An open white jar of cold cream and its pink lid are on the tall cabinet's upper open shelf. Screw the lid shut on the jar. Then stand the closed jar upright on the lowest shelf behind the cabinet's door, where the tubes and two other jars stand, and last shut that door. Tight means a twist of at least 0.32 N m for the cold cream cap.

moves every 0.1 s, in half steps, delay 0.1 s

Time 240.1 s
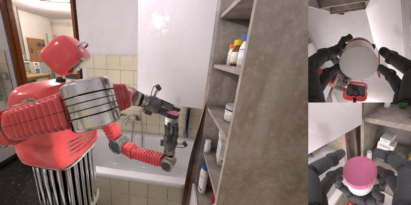C516 R526559426586538535538500407049t519468647i518532646m482537647r482464646e470521325 L526575426500400500499500600067t518541647i518458647m482459646r482542647e452630462

R508448479500506500500 L498506502502500500500
R520450460500510500500 L495510509508500499500
R528458441500516500500 L492510517516502496500
R535466430500520500500e477484470 L489506527524502496500
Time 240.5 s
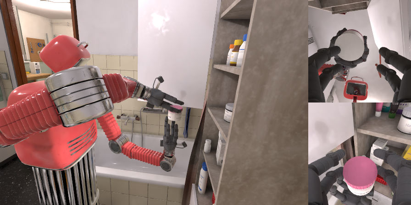C516 R530550418588538528530500405049t519468647i518532646m482537647r482464646e466517321 L525577428499400494499494600067t518541647i518459646m482459646r482542647e451631466

R543466421500522498500e477486468 L486502538531502493500t500499500i500501500m500501500r500499500
R542470417500522500500e479494470 L480502544535502492500t500495500i500505500m500505500r500496500
R542472419500522500500e481496472 L482504544535502492500t500492500i500508500m500508500r500492500
R542472417500524500500e482496476 L482512546537502492500t500490500i500511500m500511500r500489500
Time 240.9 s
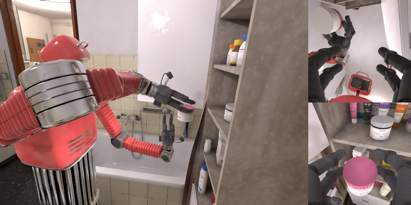C516 R538544403591538516517500401049t519468647i518532646m482537647r482464646e462515315 L522578434495404473500473596062t518539647i518461646m482461646r482540647e450632479

R544470415500524498500e482494478 L483514550537502492500t500489500i500511500m500511500r500488500
R540476418500522500500 L483520552537502492500t500489500i500512500m500511500r500488500
R538478420500520500500 L483522552537502492500t500492498i500510498m500510498r500489497
R533482430500516500500 L483526556537502492500t500499500i500501500m500500501r500499500
